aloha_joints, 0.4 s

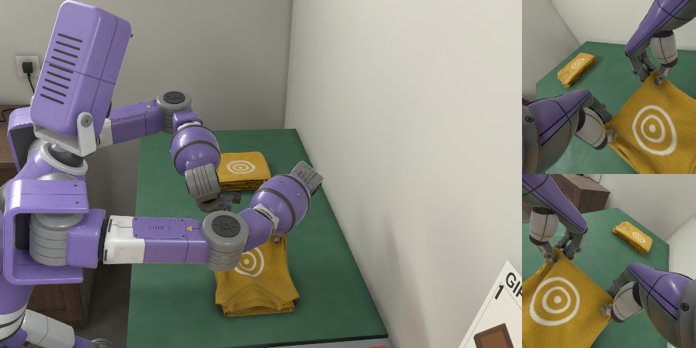R joints 113 13 -76 54 100 -81 -51, 594 0 87, -8 -17 -98, -3 99 -16, 3, tips 17 41 123, 20 59 126, 4 58 126, -13 52 121. L joints 127 19 -100 113 76 -103 156, 456 27 86, -2 -18 -98, -48 -86 17, 4, tips 18 -40 123, 22 -59 125, 4 -58 125, -13 -53 122. Torso joints 339. Base. Camera 148 -1158 985, 28 82 -50, 95 -30 4
[2.223, 0.324, -1.750, 1.968, 1.330, -1.806, 2.718, 0.04, 0.018, -0.040, 0.123, 0.022, -0.059, 0.125, 0.004, -0.058, 0.125, -0.013, -0.053, 0.122, 1.974, 0.221, -1.319, 0.947, 1.738, -1.408, -0.887, 0.03, 0.017, 0.041, 0.123, 0.020, 0.059, 0.126, 0.004, 0.058, 0.126, -0.013, 0.052, 0.121, 0.339, 0.000, 0.000, 0.000]

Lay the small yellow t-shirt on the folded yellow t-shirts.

[2.385, 0.291, -1.828, 2.015, 1.445, -1.764, 2.722, 0.00, 0.018, -0.058, 0.115, 0.021, -0.045, 0.120, 0.005, -0.052, 0.122, -0.013, -0.053, 0.122, 1.981, 0.324, -1.285, 1.130, 1.750, -1.379, -0.758, 0.00, 0.018, 0.060, 0.114, 0.020, 0.043, 0.120, 0.005, 0.050, 0.122, -0.013, 0.052, 0.122, 0.339, 0.000, 0.000, 0.000]
